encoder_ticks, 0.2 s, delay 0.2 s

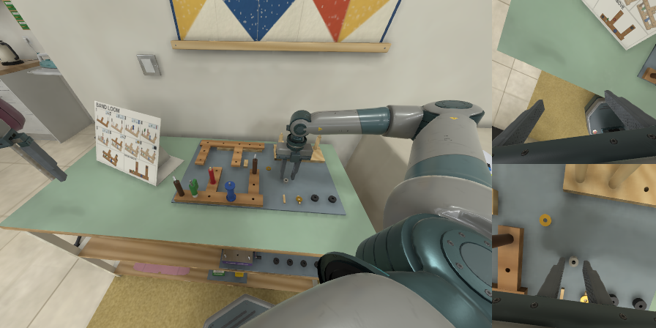R joints 96 74 -108 120 -94 79 -102, 472 -429 48, 0 0 -100, -53 -85 0, 38. L joints 108 49 -95 91 102 -98 43, 632 336 252, 0 0 -100, 0 -100 0, 128. Torso joints 654. Base. Head -28 43. Camera 125 -39 585, 64 -34 -69, -47 -88 0
3143,2892,820,3411,973,2943,884,38,3271,2600,965,3085,3206,936,2537,128,654,0,0,2048,1730,2541

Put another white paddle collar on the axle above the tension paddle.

3126,2888,814,3408,958,2925,888,38,3271,2600,965,3085,3206,936,2537,128,654,0,0,2048,1730,2541
